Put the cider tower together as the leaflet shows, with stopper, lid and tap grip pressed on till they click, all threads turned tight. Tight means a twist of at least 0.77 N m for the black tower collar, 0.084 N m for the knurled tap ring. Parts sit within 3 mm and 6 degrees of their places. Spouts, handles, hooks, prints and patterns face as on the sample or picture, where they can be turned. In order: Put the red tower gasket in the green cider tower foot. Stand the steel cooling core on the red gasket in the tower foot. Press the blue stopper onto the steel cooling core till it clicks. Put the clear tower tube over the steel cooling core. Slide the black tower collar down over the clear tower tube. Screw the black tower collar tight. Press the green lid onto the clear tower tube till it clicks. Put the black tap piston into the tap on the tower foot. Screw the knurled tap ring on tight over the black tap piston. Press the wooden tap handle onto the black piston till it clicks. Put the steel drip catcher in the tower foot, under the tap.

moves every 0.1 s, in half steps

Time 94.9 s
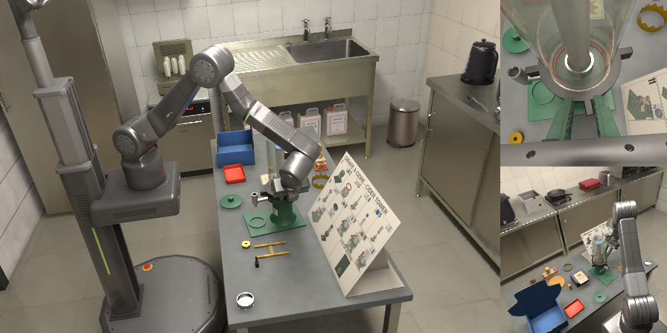C531 R515702530490581558598499518025e467587535

R441498502501608501500
R445498515500606503500
R450498523499600501500
R460498528500586500500
R470498526500570500500
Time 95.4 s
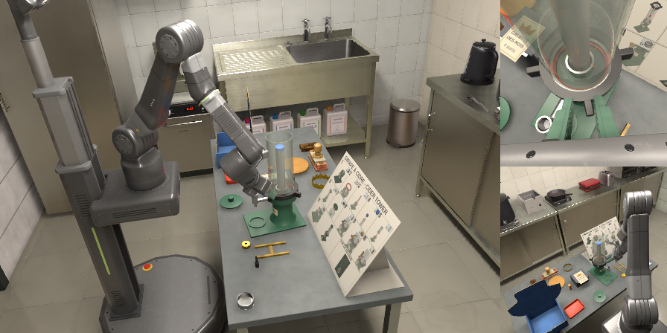C531 R501702535544581540568500426025e447569536

R481498521500550500500
R488498514500530500500
R493498507500514500500
hold
hold
hold
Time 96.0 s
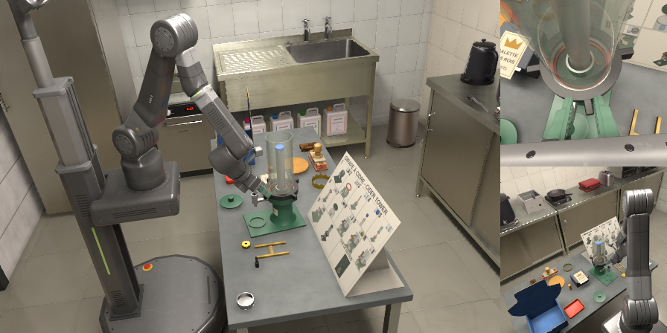C531 R499702537551581530551500414025e444566540

hold
R500500503
hold
R500498503
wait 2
R500488500500498500500
R503478497500494500500
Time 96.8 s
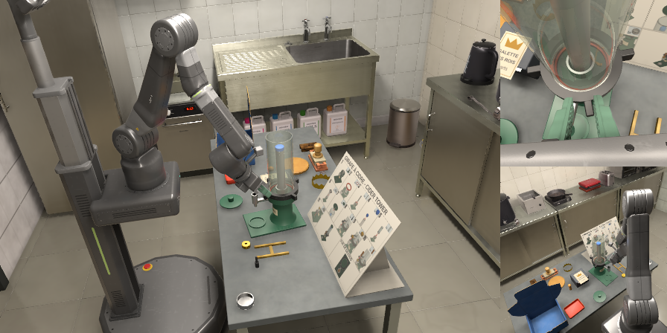C531 R499701537550581531552500415025e443565540

R507478493500478500500
R514486483500456500500
R523494475500434500500
R533498474500416500500
R541500479500404500500
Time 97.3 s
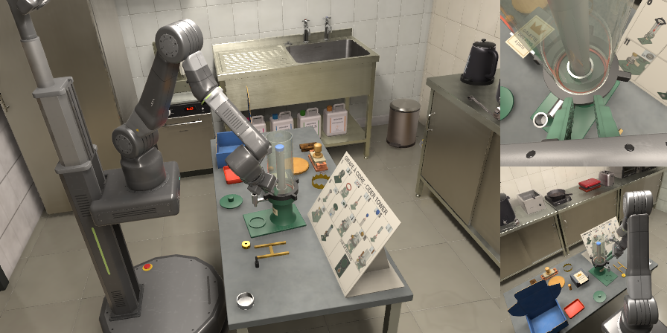C531 R504698533535581548581500441025e449571536

R548498487499398499500
R551498495499396499500
R551500506500396500500
R549500516500396500500
R545500526500396500500
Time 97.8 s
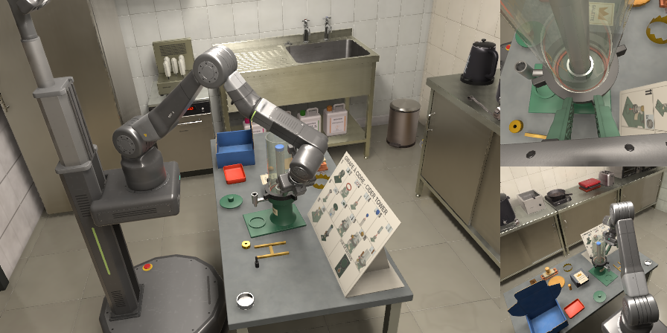C531 R519698531475581553591500542025e471591538

R539498537500396500500
R532500544500396500500
R525500548500398500500
R515498553501398499500
R505498554501396499500
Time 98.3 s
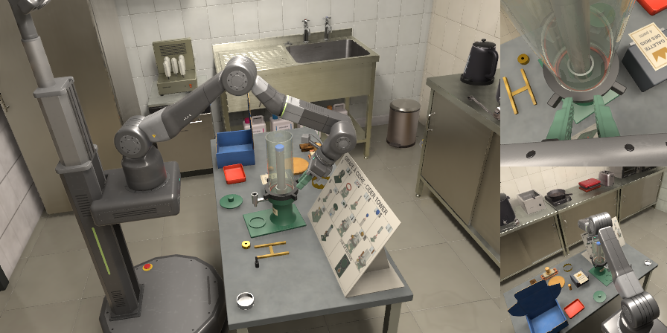C531 R527698541443581515526500597025e484603560

R494500554500396500500
R482500554499396499500
R474500551499396499500
R467498543500396500500
R459498535500396500500
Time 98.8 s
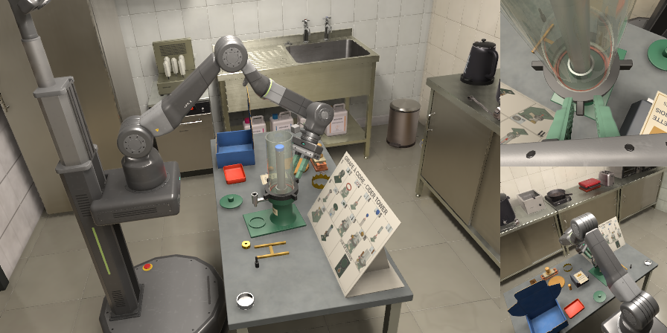C531 R523698555456581461434500575025e475592584

R452498525500396500500
R446498516500396500500
R446500505500398500500
R446500494501400499500
R454500487501412499500
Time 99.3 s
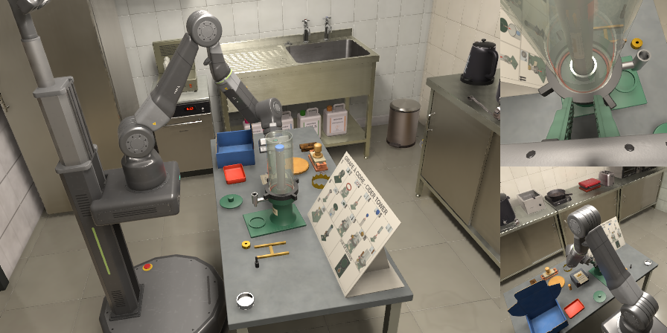C531 R511698560508580441401500487025e456572589

R461502485500426500500
R472502488501446501500
R482502490501464501500
R490512493501480499500
R497522497501494499500
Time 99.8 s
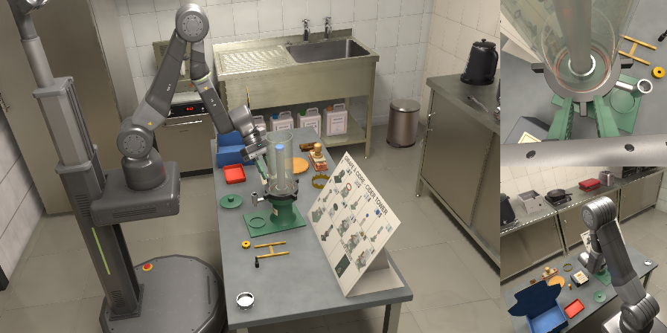C531 R502699557537581454423500437025e451567578

R506516503500512500500
R513504507500528500500
R520498512500544500500
R525498512500556500500
R535500513499572499500
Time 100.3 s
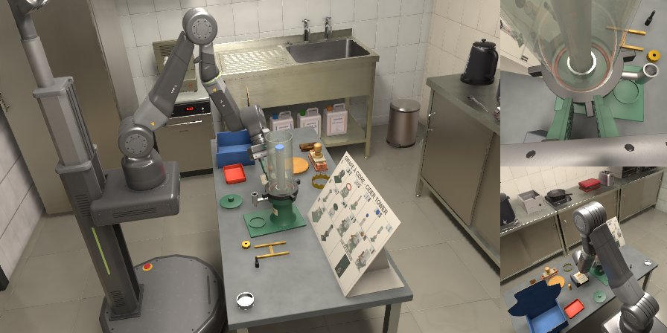C531 R507701559522581446407500462025e456572587

R545500509499592499500
R551500504500604500500
R552500491501608501500
R551500478501610501500
R546500467500610500500
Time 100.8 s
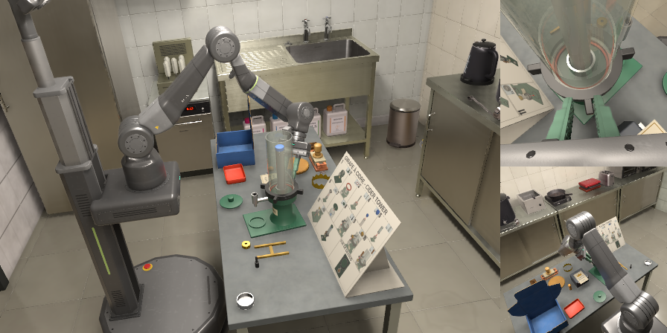C531 R519702559475581447410500543025e473589587

R539500457500610500500
R529500449500610500500
R518500444500610500500
R505500439499610501500
R494498436499610501500
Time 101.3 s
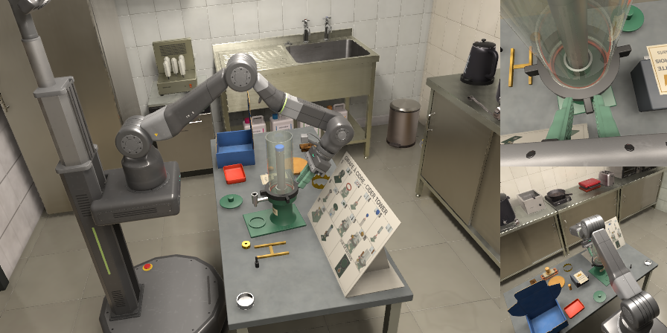C531 R527702546441581500500499600025e485605565

R482498439500610500500
R471498444500610500500
R462498453499610501500
R454496461499610501500
R445496472500610500500
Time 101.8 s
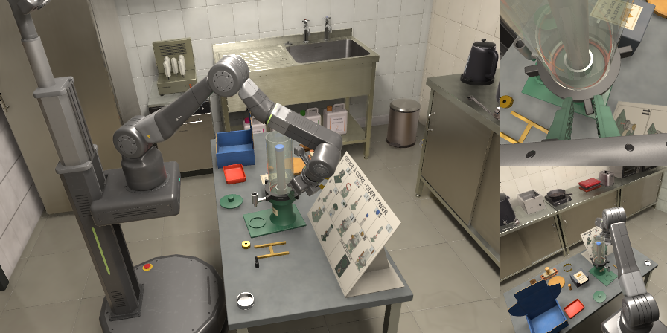C531 R522702533465581547579500561025e475595540

R441496482501610501500
R439498495501610501500
R442498506500608500500
R445496518499606501500
R453496526499598501500
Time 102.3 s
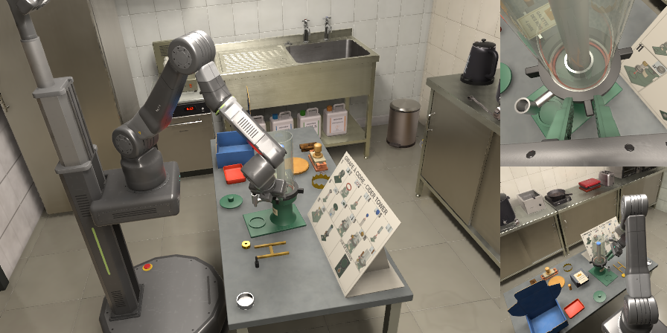C531 R506702532527581553589500454025e453574534

R463498531500584500500
R473500526500564500500
R481500518500544500500
R490500510500526500500
hold
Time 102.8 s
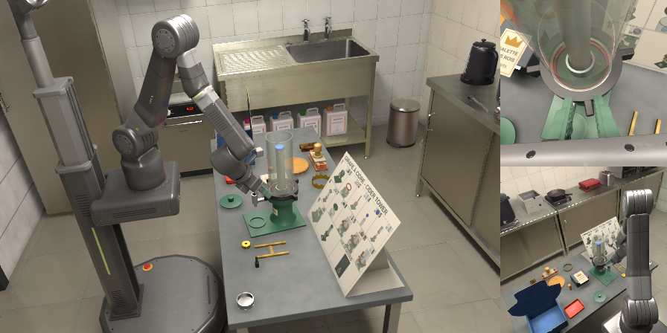C531 R499702537550581531552500415025e444566539

hold
hold
R501488501
R503478500500496500500
R507478493500478500500
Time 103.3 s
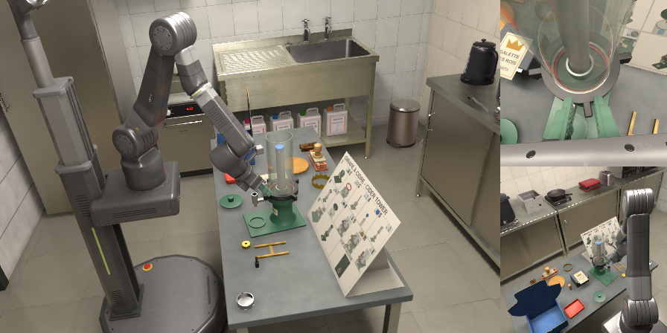C531 R500699537550581532554500416025e443565541

R513486485500458500500
R522494476500436500500
R530498474500418500500
R539500476500406500500
R547502485500398500500
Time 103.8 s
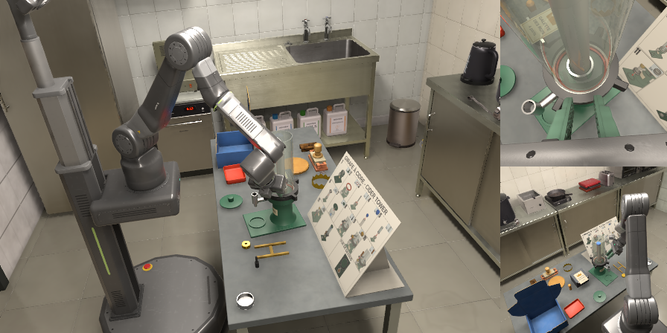C531 R508698531516581557596500472025e453574534

R550502494500398500500
R549502505500400500500
R542500512500412500500
R534498515500428500500
R522498514501448499500
